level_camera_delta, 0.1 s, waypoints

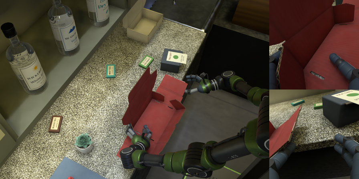R 288 1256 927, -81 42 42, 49 9 87, 82, tips 0 -49 147, 12 51 148, -12 51 148. L 15 1259 663, -12 33 94, 94 33 0, 65, tips 0 41 146, 12 -40 147, -12 -40 146. Base. Camera 1287, 0 82 58, 100 0 0

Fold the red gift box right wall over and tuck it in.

R487485489471496495513t500490498i500504499m500504499 L501509499498499502506t500509500i500504500m500500500 B500500500
